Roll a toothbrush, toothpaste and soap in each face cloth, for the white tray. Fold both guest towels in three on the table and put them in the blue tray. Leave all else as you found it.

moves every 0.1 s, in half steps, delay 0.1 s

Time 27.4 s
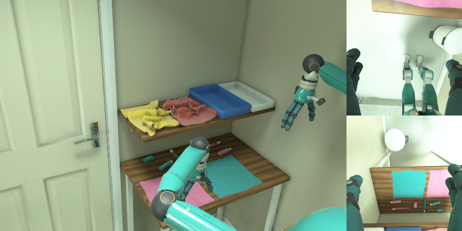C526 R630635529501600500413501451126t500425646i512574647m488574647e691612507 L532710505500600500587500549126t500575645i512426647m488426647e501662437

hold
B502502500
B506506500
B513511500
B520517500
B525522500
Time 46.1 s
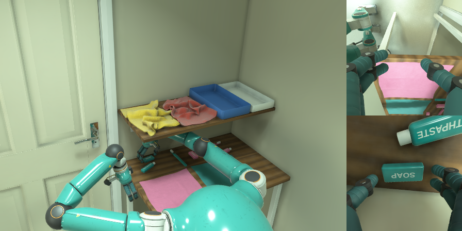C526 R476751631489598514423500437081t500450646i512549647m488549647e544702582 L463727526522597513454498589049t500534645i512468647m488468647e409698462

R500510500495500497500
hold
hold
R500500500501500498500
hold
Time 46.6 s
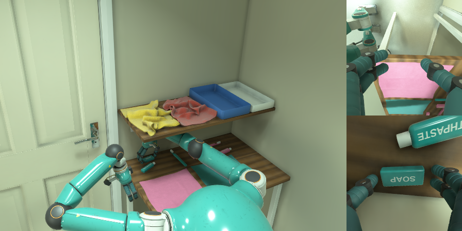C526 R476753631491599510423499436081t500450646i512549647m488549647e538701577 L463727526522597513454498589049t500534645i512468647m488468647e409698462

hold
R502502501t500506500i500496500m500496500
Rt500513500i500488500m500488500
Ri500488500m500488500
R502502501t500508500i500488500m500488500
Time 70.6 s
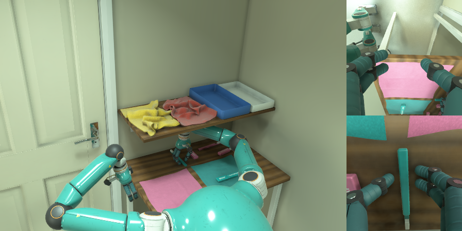C526 R524753627500600500413500450031t500476646i512524647m488524647e592704597 L463727526522597513454498589049t500534645i512468647m488468647e409699462

hold
R502502501t500505500i500494500m500494500
R502500501e503492499
R502498501500500500500t500505500i500494500
Rt500505500i500494500m500494500
R500502500t500505500i500494500m500494500
Rt500505500i500494500m500494500
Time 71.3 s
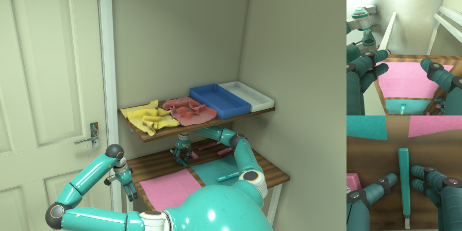C526 R525753627500600500414500450019t500481646i512517647m488518647e592703597 L463727526522597513454498589049t500534645i512468647m488468647e409698461

Rt500505500i500494500m500494500
Rt500503500i500494500m500494500
Rt500503499i500498499m500498499
Rt500506497i500496497m500496497
R502500501t500510496i500494497m500494497
R502494501497500505500i500493497
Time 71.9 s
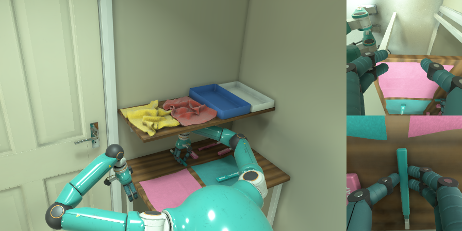C526 R525753627500600500413500450010t500485646i512512647m488513647e592703597 L463727526522597513454498589049t500534645i512468647m488468647e409698461

R502488501493500512500
R502486501492500514500m500493497
R502486501491500515500
R506486494490506520500
R513486489487510525500
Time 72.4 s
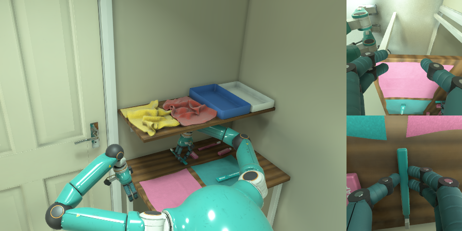C526 R525750627489599493414487451009t500486645i512512647m488512647e596704597 L463727526522597513454498589049t500534645i512468647m488468647e409698461

R515486486486512527500
R514486488486512527500
R514486488486512527500
R514486488487512525500
R510492492491508515500
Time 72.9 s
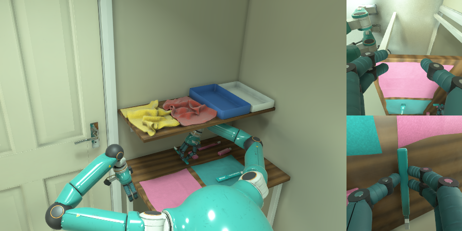C526 R528746623464592485416461463009t500486645i512512647m488512646e610706595 L463727526522597513454498589049t500534645i512468647m488468647e409698461

R504498498
hold
hold
R513500489500512500500
R528498480502526501500
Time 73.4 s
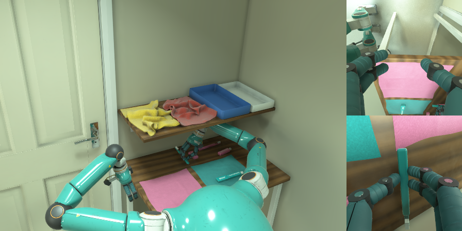C526 R529746622459590483416456467009t500486645i512512647m488512646e614707594 L462727526522597513454498589049t500534645i512468647m488468647e409698461

R535496477502532501500e563476477
R533498476499532502500
R530498476499532502500
R530498476499530502500
R531498475499530502500
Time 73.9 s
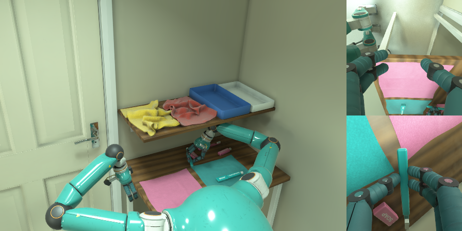C526 R537745616455589497411455493009t500486645i512512647m488512646e629702588 L463727526522597513454498589049t500534645i512468647m488468647e409699462

R531498475499530502500
R531498475499530502500
R530498476499530502500
R530498476499530502500
R530498476499530502500
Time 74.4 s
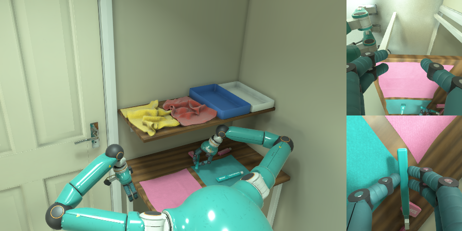C526 R545745610455589508413454516009t500486645i512512647m488512646e641694579 L463727526522597513454498589049t500534645i512468647m488468647e409699462

R531500475499530502500
R530500476498530499500
R532500477497530498500
R537500478496528495500
R539500477494526494500
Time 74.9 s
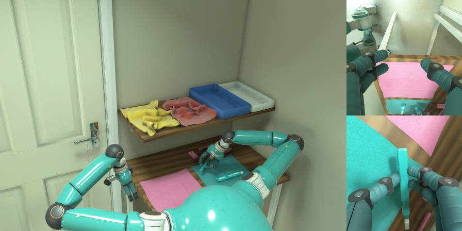C526 R553744604459589520421454540009t500486645i512512647m488512646e649686570 L463727526522597513454498589049t500534645i512468647m488468647e409699462

R538500479494526494500
R537500478494526494500
R537500478495528492500
R538502479495528492500
R538502479494526494500
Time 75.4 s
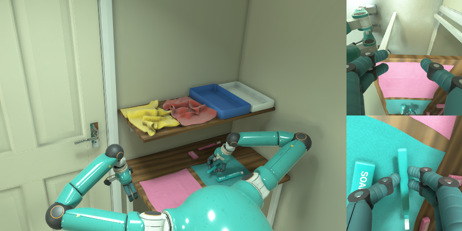C526 R565745597471592526433461563009t500486645i512512647m488512646e653679562 L463727526522597513454498589049t500534645i512468647m488468647e409699462

R538502476492526493500
R537500478492526493500e509488477
R533500480494524494500
R531500483496522495500e504470470
R525502485496518495500e492450467
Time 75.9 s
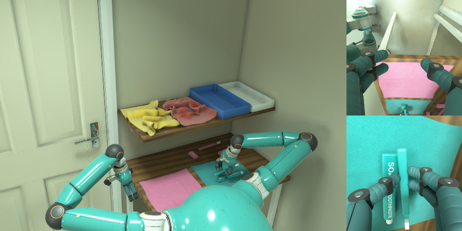C526 R575745591482595527448468579009t500486645i512512647m488512646e655674555 L463727526522597513454498589049t500534645i512468647m488468647e409699462

R516506484493512496500e484454476
R509510485491506495500e486466489
R509512485491504495500e485470491
R509512485493504496500e483470490
R509510485492504498500e482474491
